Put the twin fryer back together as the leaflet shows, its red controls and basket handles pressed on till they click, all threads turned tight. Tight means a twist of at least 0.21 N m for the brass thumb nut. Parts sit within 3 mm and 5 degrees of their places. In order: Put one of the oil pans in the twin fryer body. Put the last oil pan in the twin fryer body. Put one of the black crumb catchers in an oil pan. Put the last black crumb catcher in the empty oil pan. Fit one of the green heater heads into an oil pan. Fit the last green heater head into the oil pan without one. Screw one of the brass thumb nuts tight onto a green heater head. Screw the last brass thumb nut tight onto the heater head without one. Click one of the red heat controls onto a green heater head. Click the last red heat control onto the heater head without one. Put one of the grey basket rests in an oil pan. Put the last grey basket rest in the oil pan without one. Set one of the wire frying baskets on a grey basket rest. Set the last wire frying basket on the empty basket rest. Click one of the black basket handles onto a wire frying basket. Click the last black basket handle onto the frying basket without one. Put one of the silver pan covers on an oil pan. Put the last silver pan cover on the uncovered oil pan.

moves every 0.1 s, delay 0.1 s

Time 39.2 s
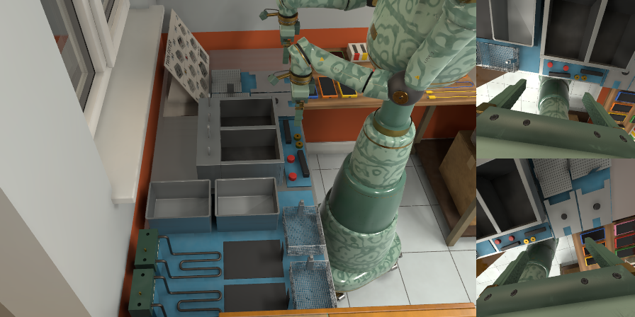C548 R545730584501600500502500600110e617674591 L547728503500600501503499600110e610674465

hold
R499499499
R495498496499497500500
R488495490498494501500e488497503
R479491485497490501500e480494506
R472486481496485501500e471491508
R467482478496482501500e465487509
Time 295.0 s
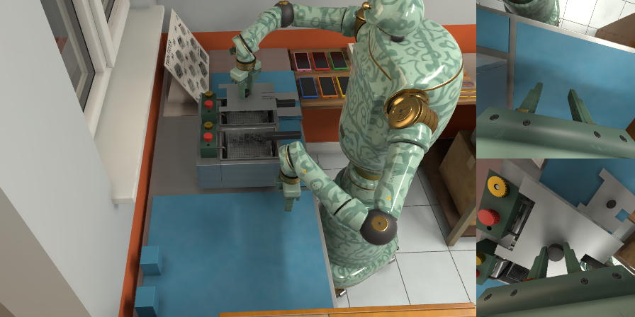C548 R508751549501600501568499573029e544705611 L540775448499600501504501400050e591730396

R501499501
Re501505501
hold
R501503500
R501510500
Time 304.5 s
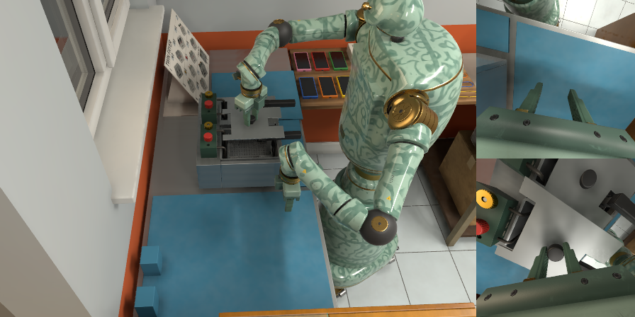C548 R512751512501600501568498574029e538706578 L540775448499600501504501400050e591730396

R496500491
hold
hold
R501499501
R501500500
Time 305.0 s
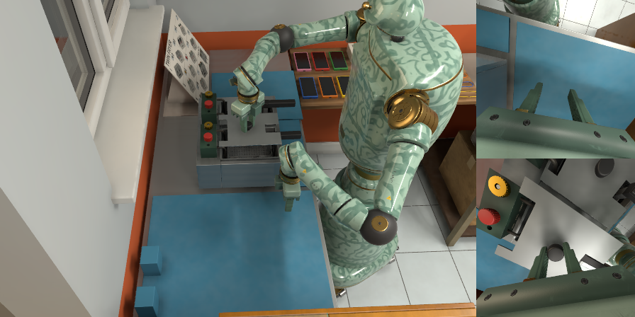C548 R510751507500600500568499574029e539706572 L540775448499600501504501400050e591730396

R500506500
R500514501
R501523501
R501527501
R501525500
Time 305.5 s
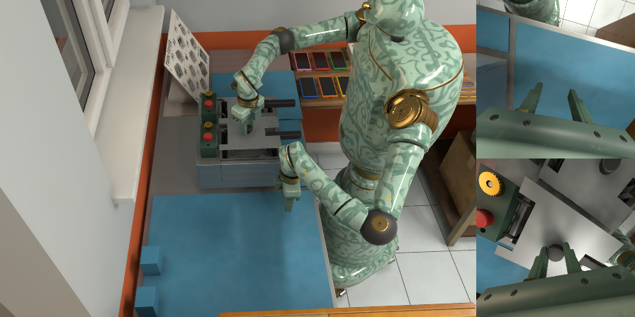C548 R510757507501600500568499574029e539709572 L540775448499600501504501400050e591730396

R500519500
R500513500
R501510501
R501505500
hold
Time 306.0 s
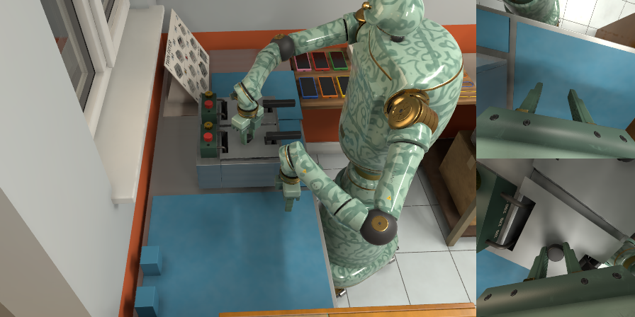C548 R510767507501600500568499574029e540716572 L540775448499600501504501400050e591730396

hold
R501500500500500500515
hold
hold
hold
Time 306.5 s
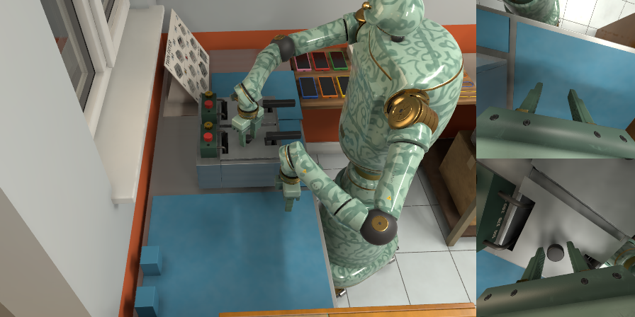C548 R510767507501600500568499574044e541716572 L540775448499600501504501400050e591730396

R500496501
R500489501
R500480500
R501471500
R503468504500500500516e497483505
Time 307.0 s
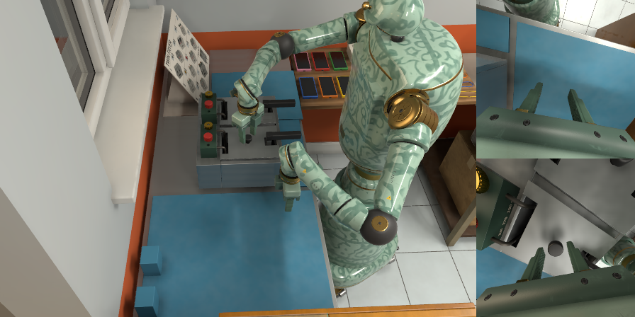C548 R510762507501600500568499574044e540713573 L540775448499600501504501400050e591730396

R507471511
R512475520
R516476529
R520474535e500471543
R522473538e503458544
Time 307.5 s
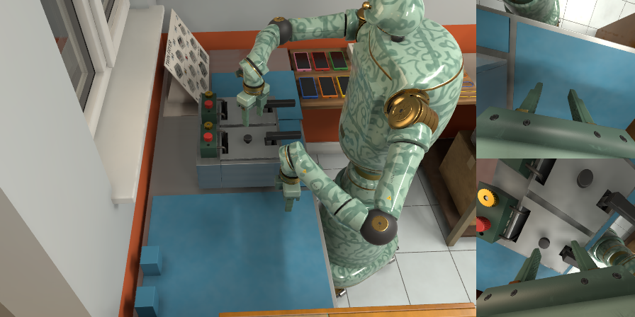C548 R515747516500600500568500574060e538705582 L540775448499600501504501400050e591730396

R523472539e508454544
R522472539e513458543
R521474537e516462539
R519477533e518467533
R515482525e515475524
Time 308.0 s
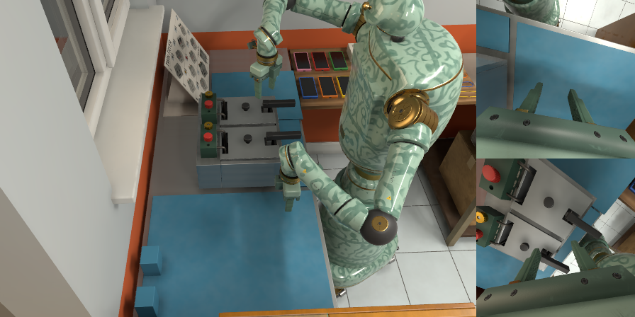C548 R525734536500600500568500574060e543684604 L540775448499600501504501400050e591730396

R511487517e511484516
R506492510
hold
R501500501500500500500
R501500500
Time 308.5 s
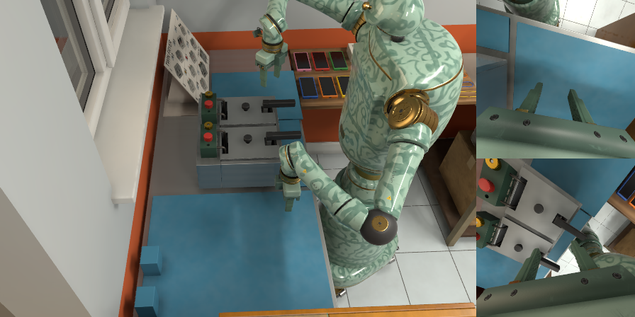C548 R529729542500600500568500574060e548677612 L540775448499600501504501400050e591730396

hold
hold
hold
hold
hold
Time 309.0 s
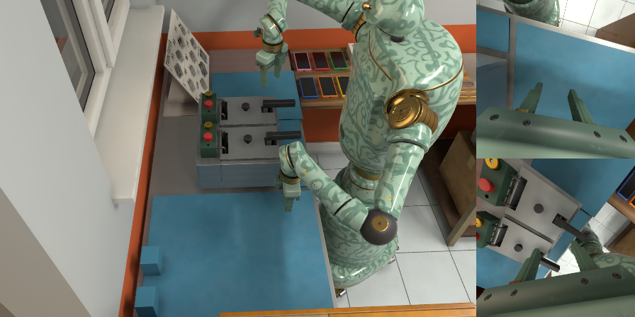C548 R529729542500600500568500574060e548677612 L540775448499600501504501400050e591730396

hold
hold
hold
hold
hold
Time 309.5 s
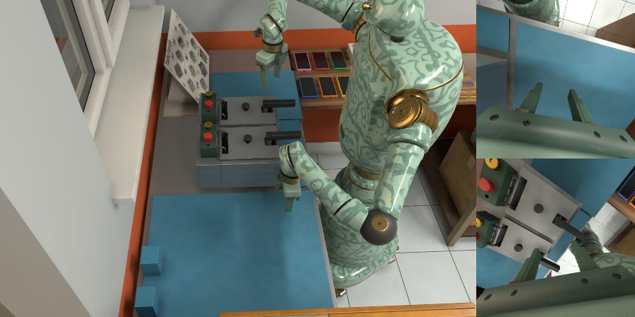C548 R529729542500600500568500574060e548677612 L540775448499600501504501400050e591730396

done
